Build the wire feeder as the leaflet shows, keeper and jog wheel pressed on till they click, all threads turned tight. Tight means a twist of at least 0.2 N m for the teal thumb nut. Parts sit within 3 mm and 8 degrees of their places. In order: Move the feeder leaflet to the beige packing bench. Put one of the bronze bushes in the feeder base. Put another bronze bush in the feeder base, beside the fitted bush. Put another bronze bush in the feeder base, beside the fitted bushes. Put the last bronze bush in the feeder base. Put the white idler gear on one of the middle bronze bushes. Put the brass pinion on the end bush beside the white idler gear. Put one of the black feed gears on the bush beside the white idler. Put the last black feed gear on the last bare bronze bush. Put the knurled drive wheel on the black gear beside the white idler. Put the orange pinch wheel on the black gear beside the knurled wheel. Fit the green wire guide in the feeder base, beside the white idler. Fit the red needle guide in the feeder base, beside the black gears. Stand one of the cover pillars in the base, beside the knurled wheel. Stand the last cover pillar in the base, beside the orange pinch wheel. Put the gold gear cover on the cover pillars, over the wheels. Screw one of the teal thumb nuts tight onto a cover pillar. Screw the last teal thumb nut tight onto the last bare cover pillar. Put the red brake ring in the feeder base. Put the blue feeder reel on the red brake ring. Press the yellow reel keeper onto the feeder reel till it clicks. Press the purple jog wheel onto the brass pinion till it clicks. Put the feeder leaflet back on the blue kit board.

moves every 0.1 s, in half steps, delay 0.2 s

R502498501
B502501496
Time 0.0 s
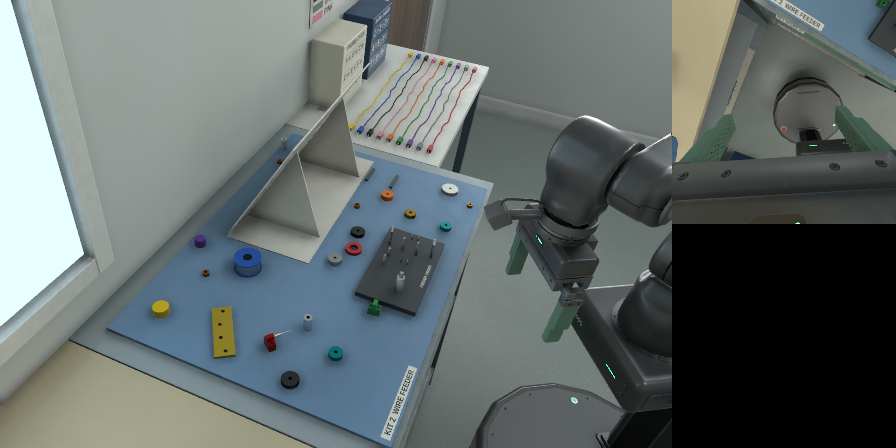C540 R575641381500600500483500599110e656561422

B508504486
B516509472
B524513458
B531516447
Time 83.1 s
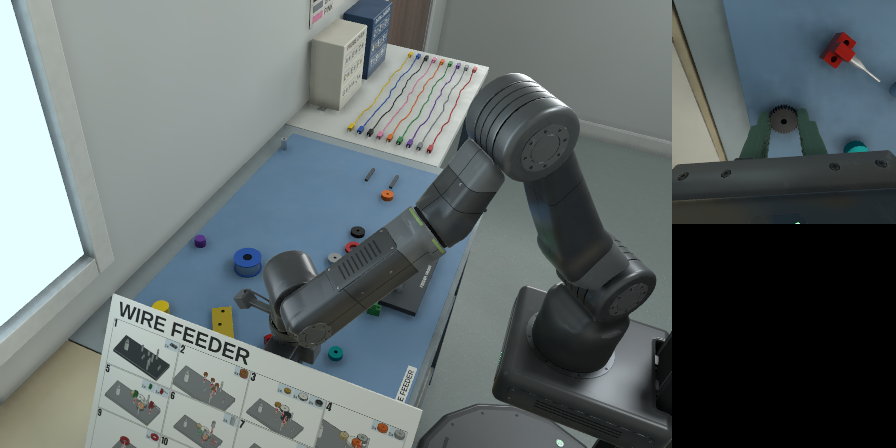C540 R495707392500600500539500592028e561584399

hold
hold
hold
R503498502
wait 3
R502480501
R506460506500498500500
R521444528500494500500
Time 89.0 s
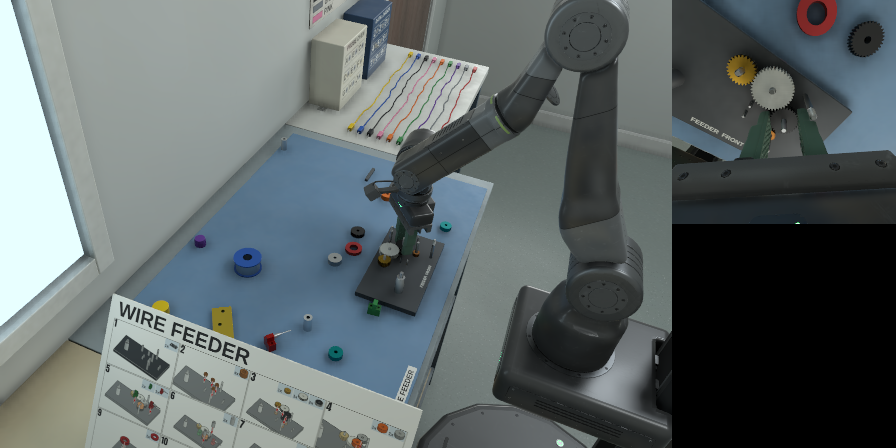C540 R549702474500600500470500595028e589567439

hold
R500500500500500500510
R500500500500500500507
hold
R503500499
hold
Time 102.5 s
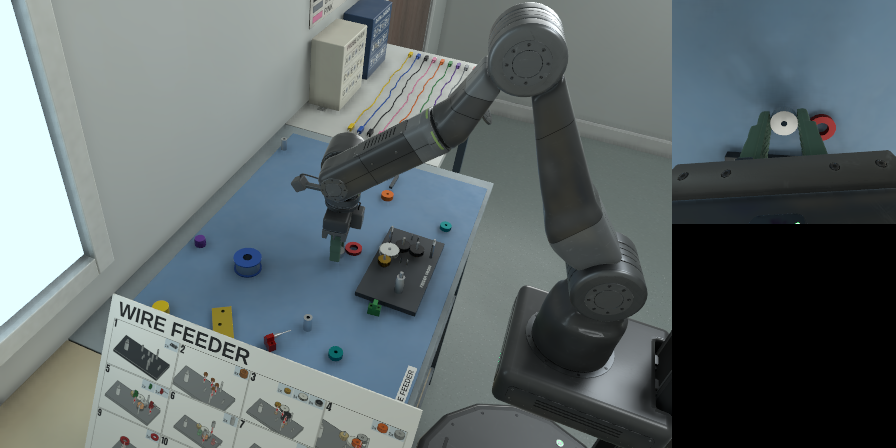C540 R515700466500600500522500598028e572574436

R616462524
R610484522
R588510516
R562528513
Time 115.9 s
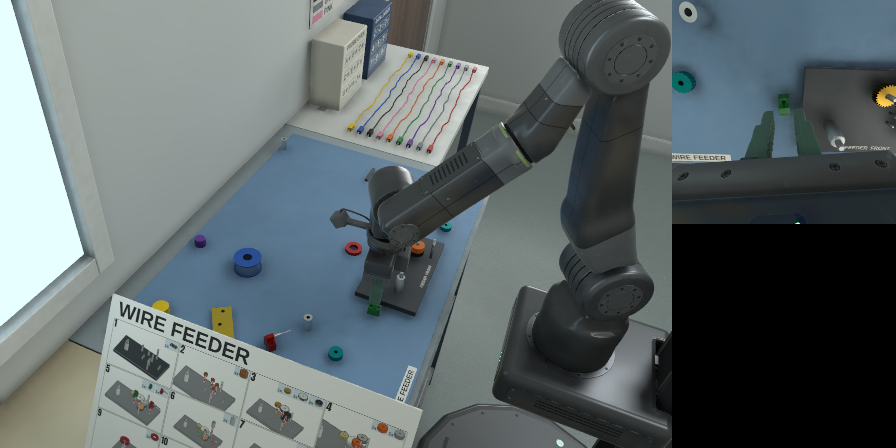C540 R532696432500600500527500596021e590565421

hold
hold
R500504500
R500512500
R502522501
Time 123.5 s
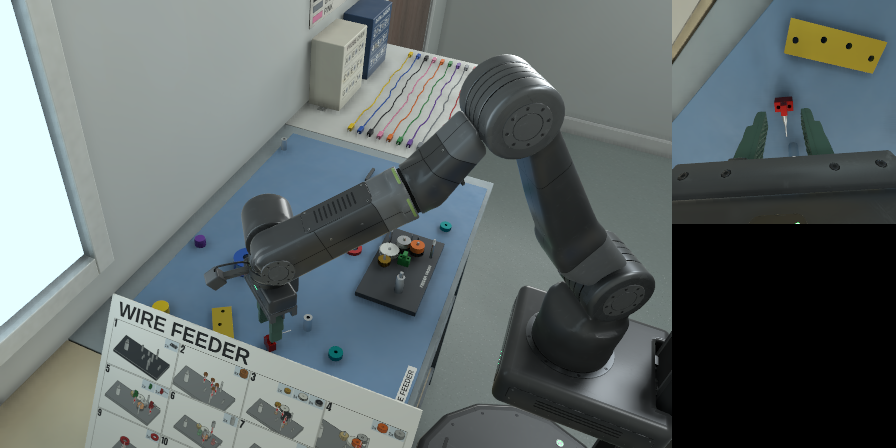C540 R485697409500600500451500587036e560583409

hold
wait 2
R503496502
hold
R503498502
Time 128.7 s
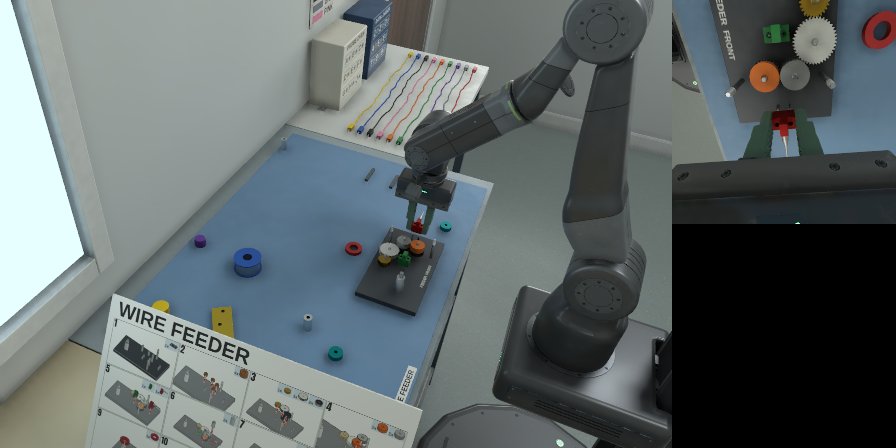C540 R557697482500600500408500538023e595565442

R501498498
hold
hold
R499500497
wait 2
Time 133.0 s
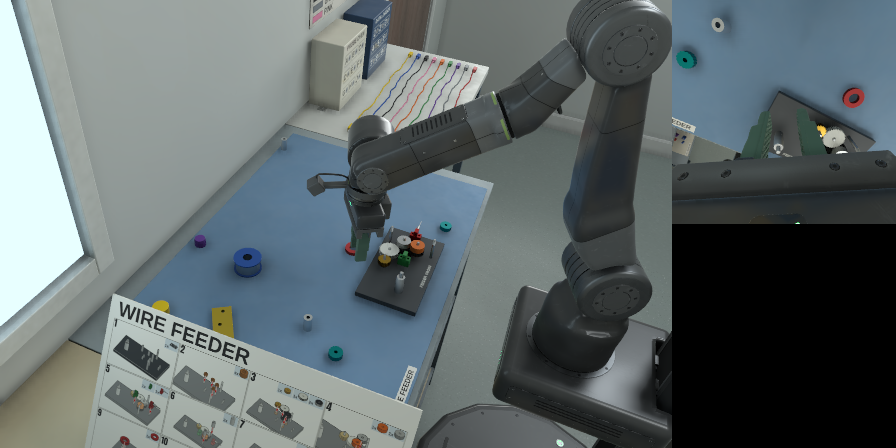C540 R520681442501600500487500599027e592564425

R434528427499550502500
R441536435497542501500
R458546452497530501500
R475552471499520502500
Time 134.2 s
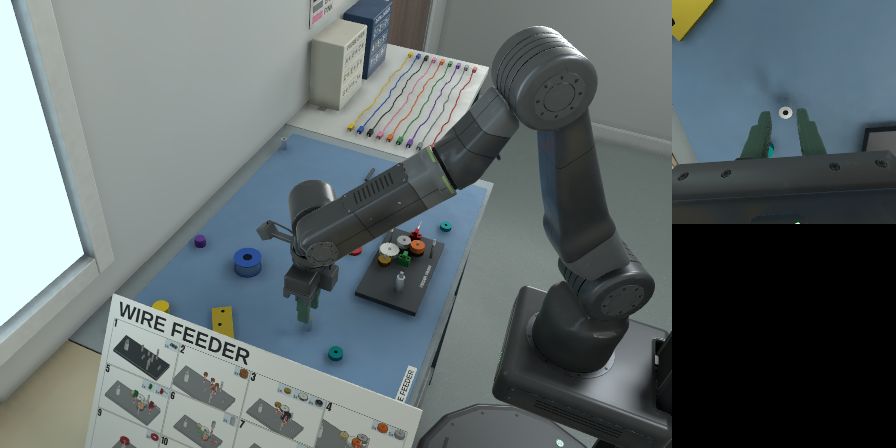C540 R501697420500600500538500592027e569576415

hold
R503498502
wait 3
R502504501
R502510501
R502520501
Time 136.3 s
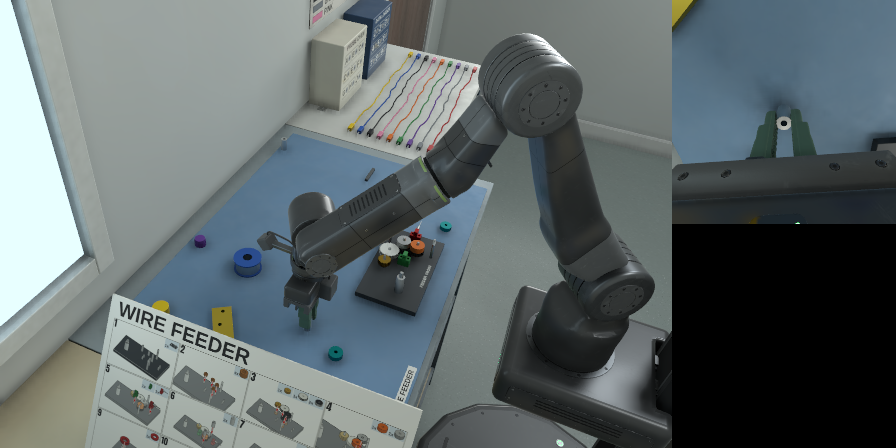C540 R501703421500600500538500592014e566578415

R526454531
R545450558
R561450582
R572456595
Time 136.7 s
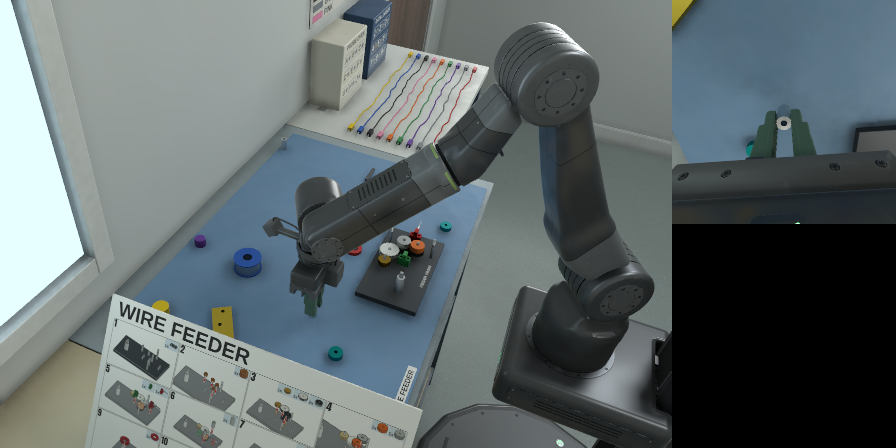C540 R504696425500600500538500592014e570575417

R577462603
R577466603
R577470603
R577474603
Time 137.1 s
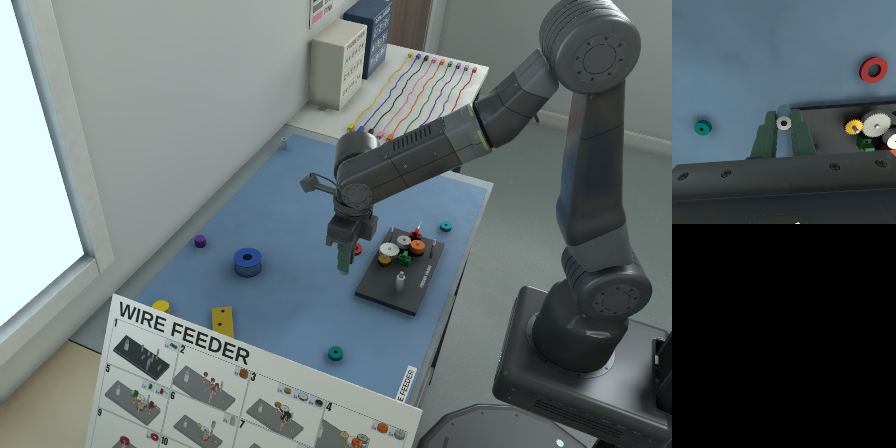C540 R519687446500600499538501592014e584567425

R572482598503500499500
R566488589
R556498574
R543506557
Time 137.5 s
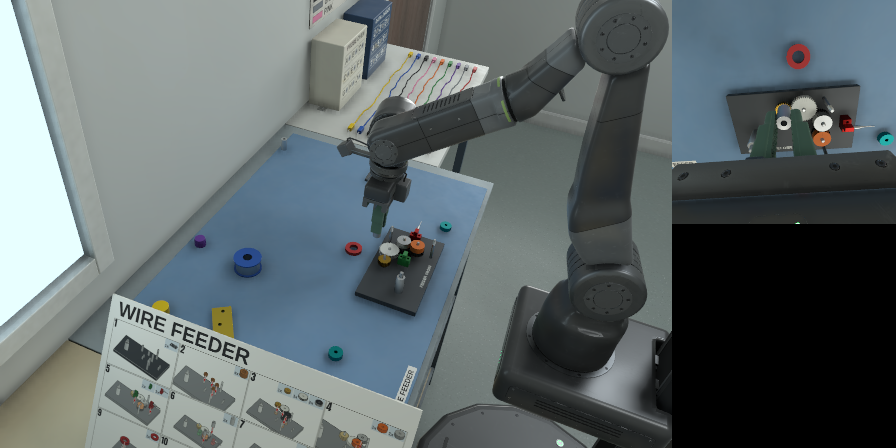C540 R536682469500600499538501592014e597563433

R525514536
R512516516
R504512505
hold
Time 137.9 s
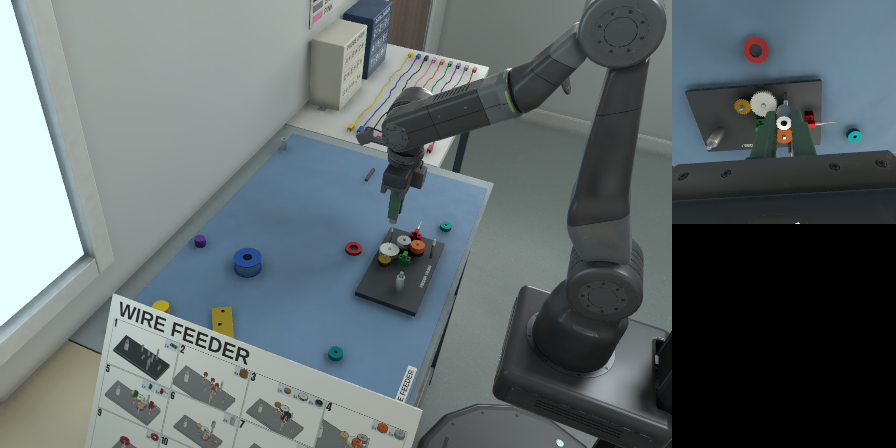C540 R542684478500600500538500592014e598563436

R501500498
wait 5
R499500497
hold
hold
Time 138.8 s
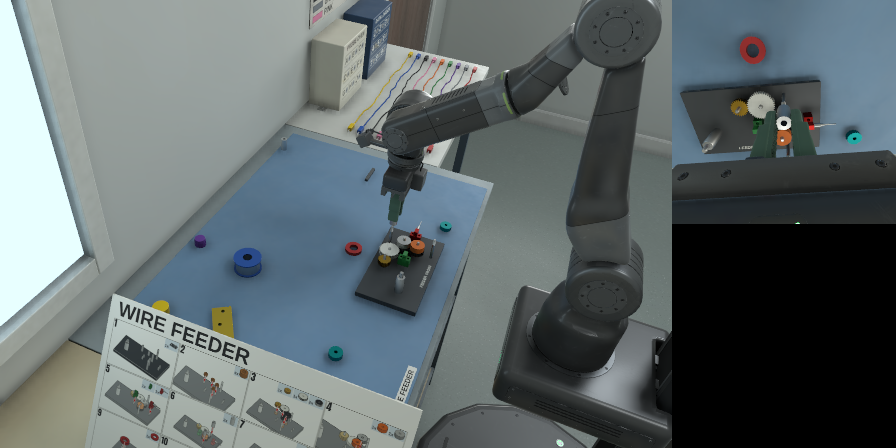C540 R543685478500600500538500592014e597564437

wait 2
R502502501
R502504501
R503508499
R501510498
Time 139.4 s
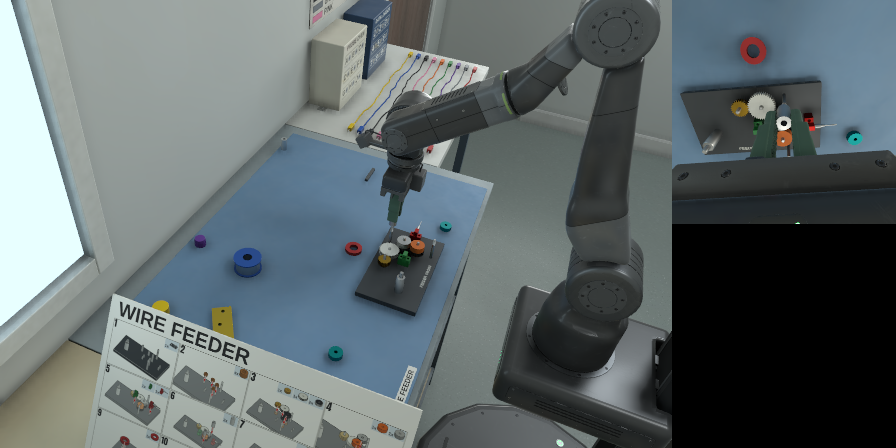C540 R542686478500600500538500592014e597564437

R501510498
R501508498
R500508500
R500510500
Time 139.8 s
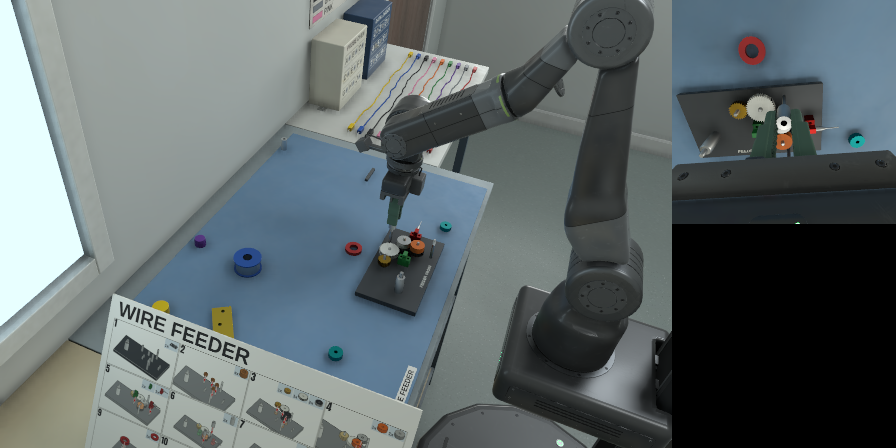C540 R542688478500600500538500592014e595564438

R503510499
R503510499
R503510499
R501510498
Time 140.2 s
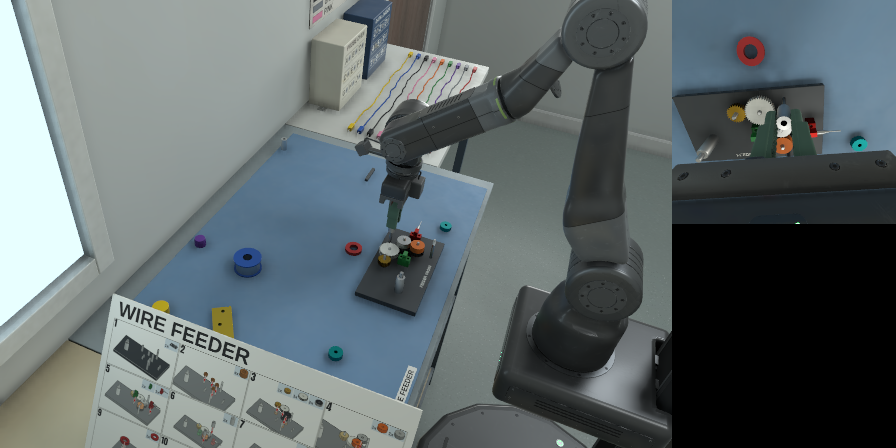C540 R542690478500600500538500592014e594565438

R501508498
R500508500
R502510501
R503510499
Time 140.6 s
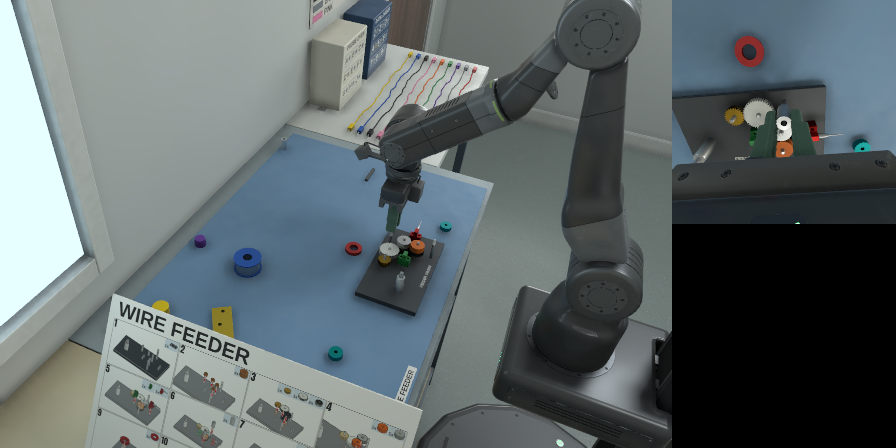C540 R542692478500600500538500592014e592566439

R501510498
R501510498
R500510500
R500508500
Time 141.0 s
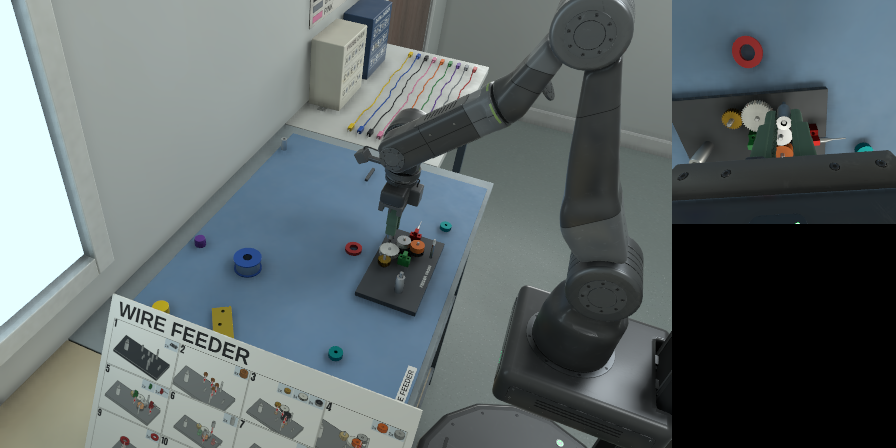C540 R542695478500600500538500592014e590566440

R500508500
R503508499
R503510499
R501510498
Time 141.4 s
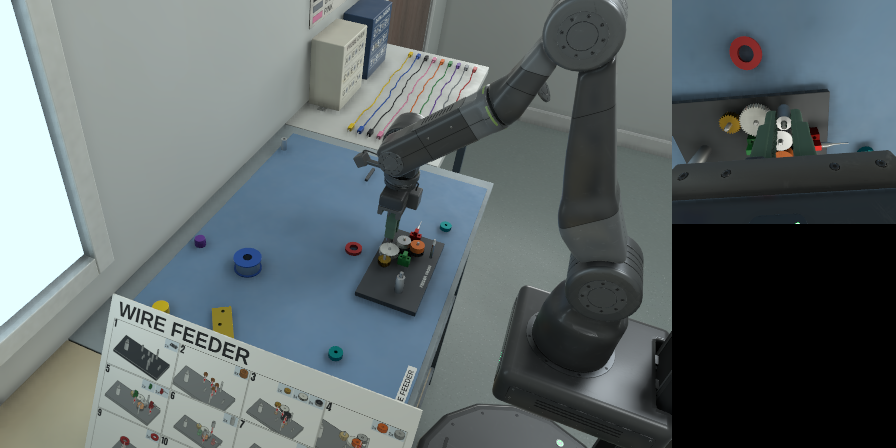C540 R542697478500600500538500592014e588567440

R501510498
R501508498
hold
hold
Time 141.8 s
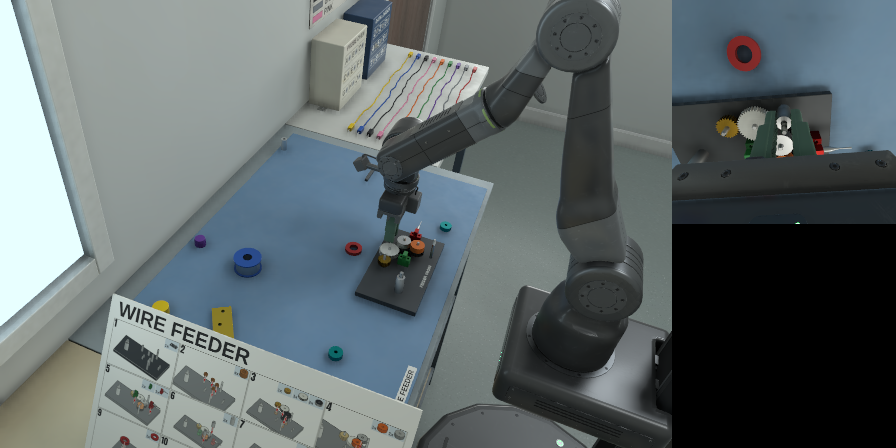C540 R542699478500600500538500592014e587568441

hold
R503498499500500500510
R503498499500500500508
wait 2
R500490500
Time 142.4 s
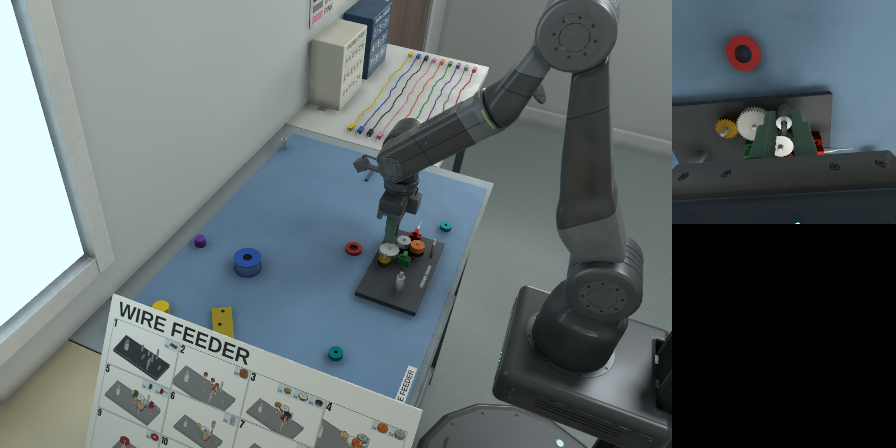C540 R542699478500600500538500592024e587568441

R500472500
R495448509501500503500
R485424526
R463420555501500505500
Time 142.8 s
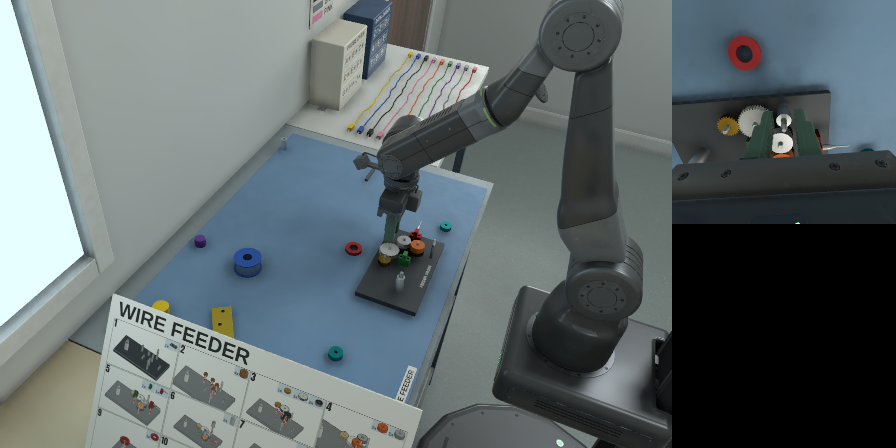C540 R542697478500600500538500592022e588567440

R441438586504500509500
R429460606504500509506
R423472615506500510500
R421480616506500513500
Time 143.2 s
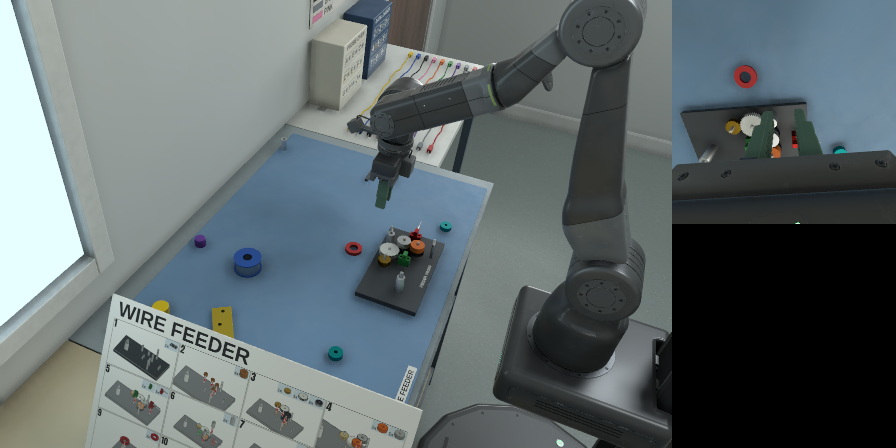C540 R535682489495600501538501592022e593566442

R421486616508500514500
R421494616507500516500
R421498616507500516500
R421502616507502516500
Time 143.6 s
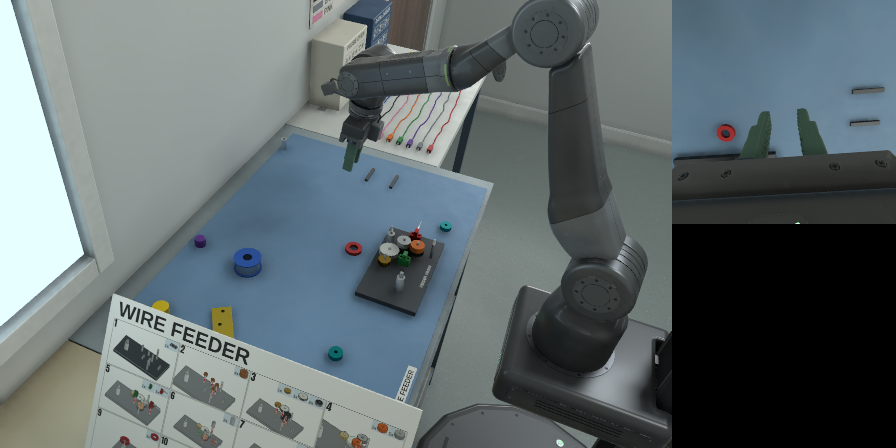C540 R517677514487599505538500592028e582573454

R422506614507502516500
R422514614507500516500
R422520614508500514500
R423530608506500513500
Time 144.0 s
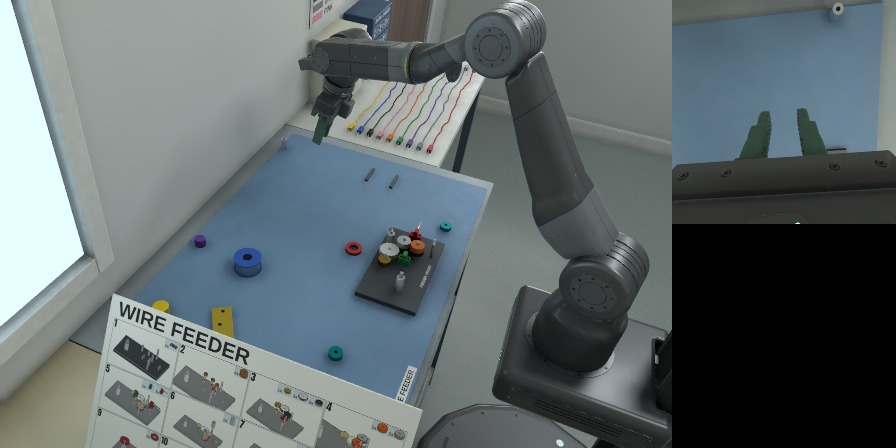C540 R500678540477597509539501592028e570586469

R430540600506500513500
R444550581506500510500
R463558552
R480554526502500504500
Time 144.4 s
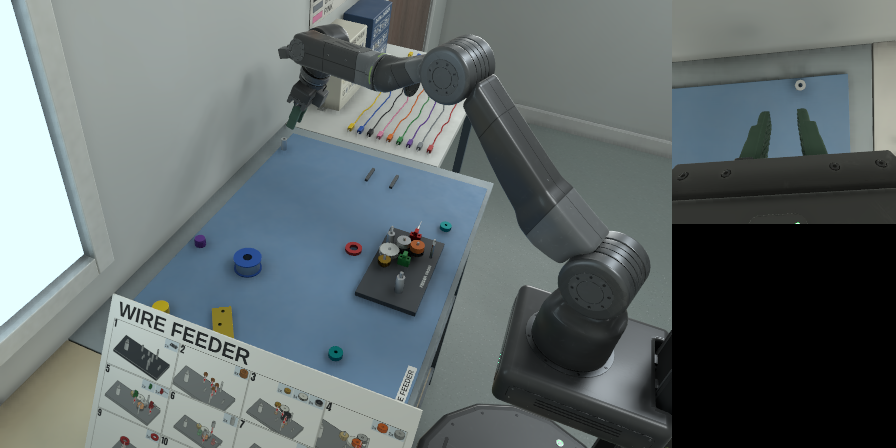C540 R484684563468594512538501592028e559608484

R490540508502500504500
R498524499
hold
hold
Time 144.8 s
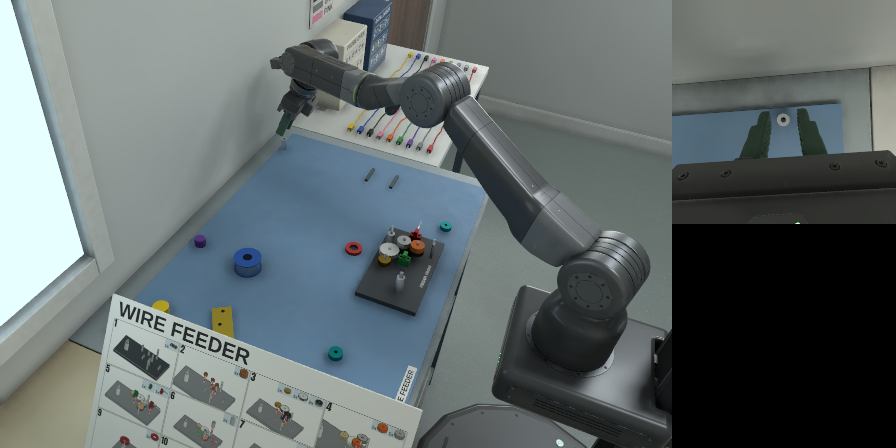C540 R478695571466593514538501592028e554622490

hold
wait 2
R500496496
hold
hold
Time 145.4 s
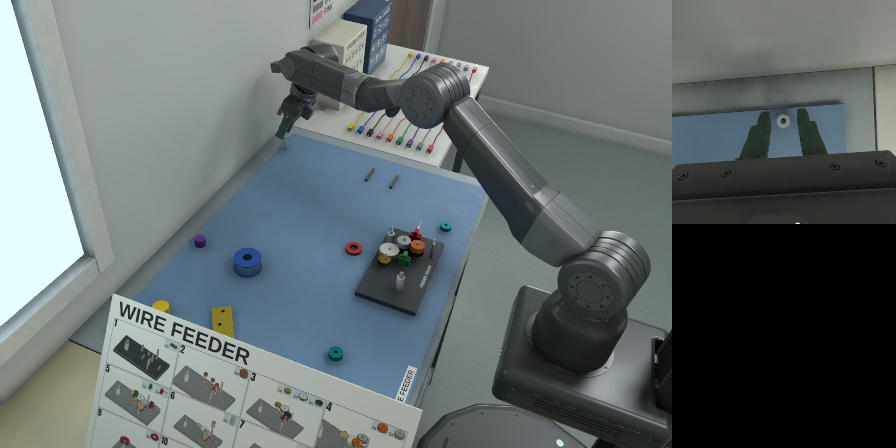C540 R478697571465593514538500592028e554622490

hold
R502502497
R502510497
R502518497
R502526497
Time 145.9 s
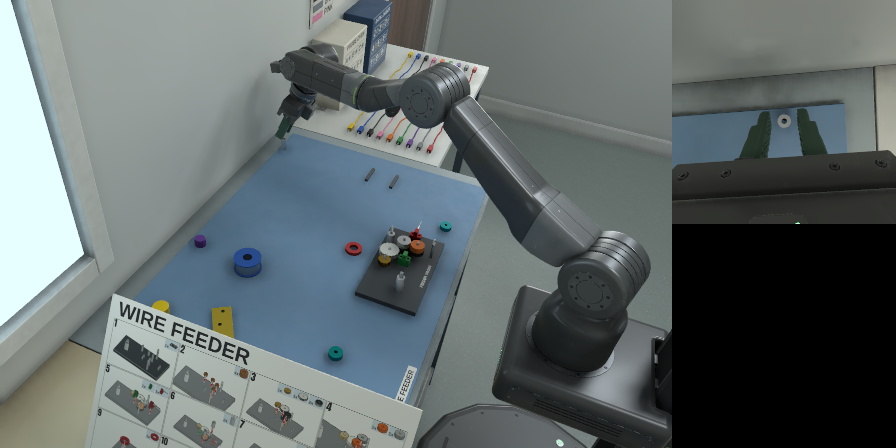C540 R478697571465593514538500592028e554622490

R502522497
R502514497
R502506497
hold
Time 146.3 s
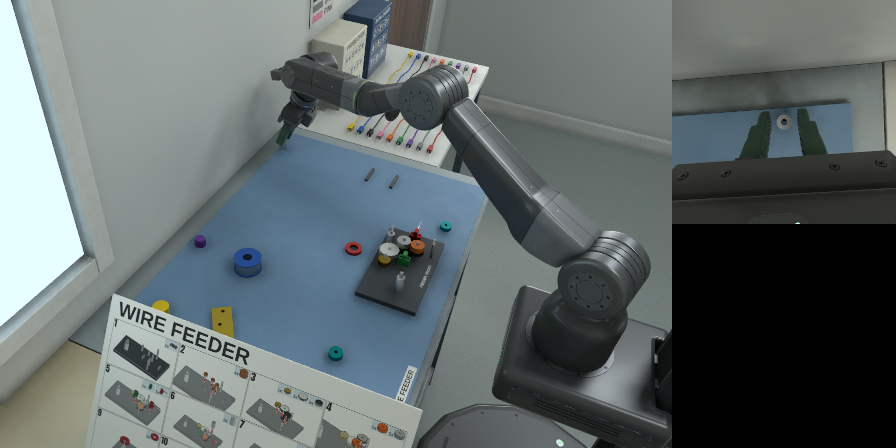C540 R478702571465593514538500592028e553623491

hold
R501498498500500500479
hold
hold
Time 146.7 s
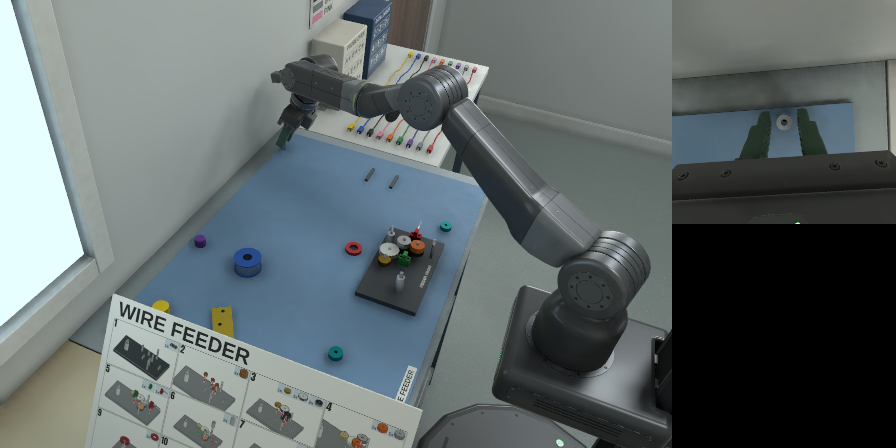C540 R478703570465593514538500592028e553623491

hold
hold
hold
hold
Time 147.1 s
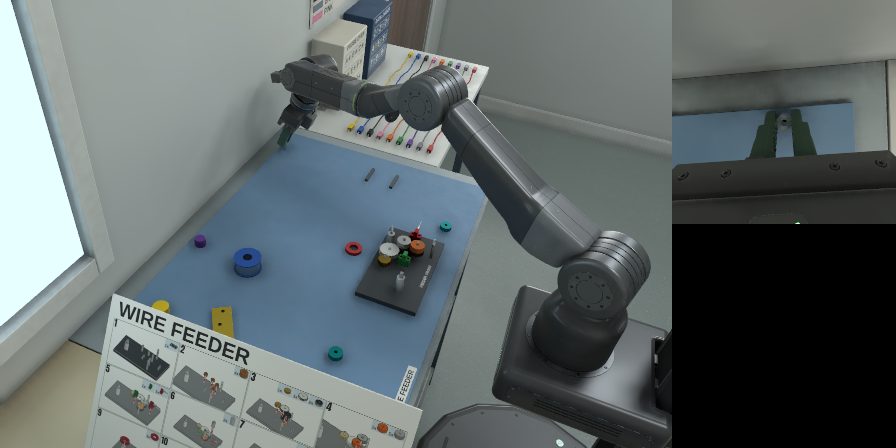C540 R478703571465593514538500592014e553624491

hold
R503482495
R510466487
R530458460
R553460434
R571462414
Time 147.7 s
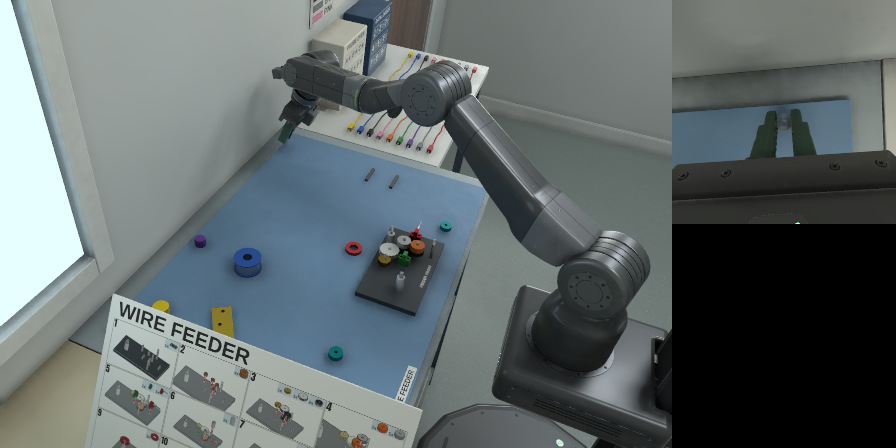C540 R480699569465593514538500592014e554621490

R580468403
R583474398
R584476396
R584478396
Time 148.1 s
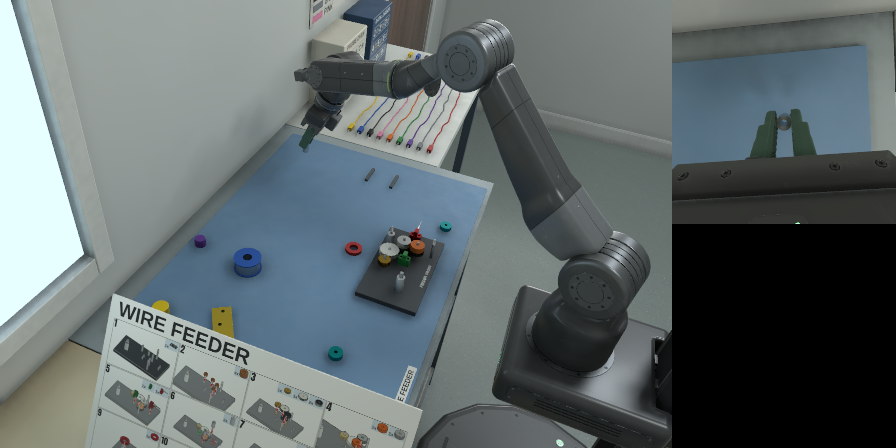C540 R495692550465592515538500592014e565597478

R584478396
R583480398
R583482398
R584484396
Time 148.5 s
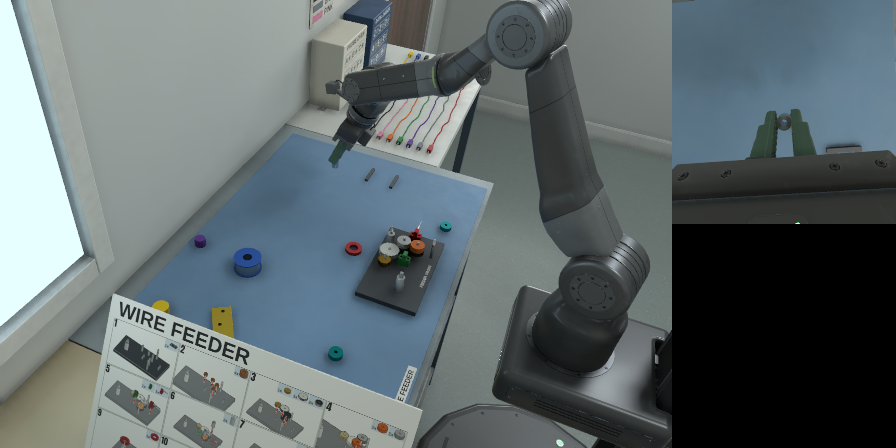C540 R513687529465592515538500592014e578578464

R584484396
R583486398
R585488399
R584488396
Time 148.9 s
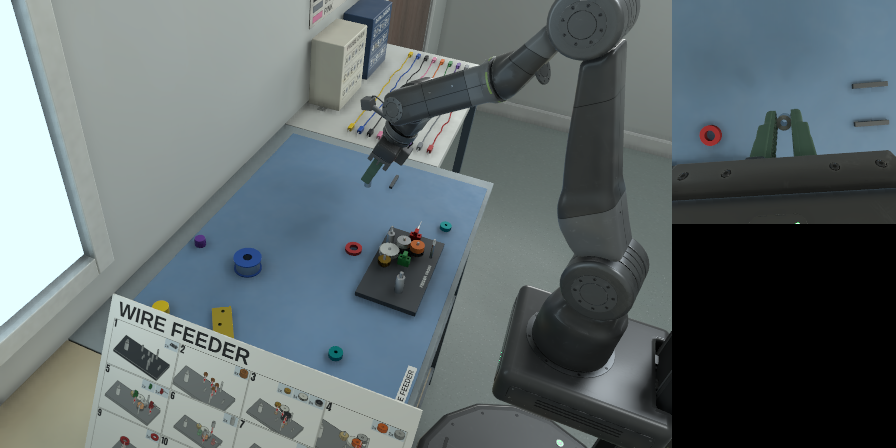C540 R531684507465593515538500592014e594567448

R583490398
R579494405
R572500412
R560504426
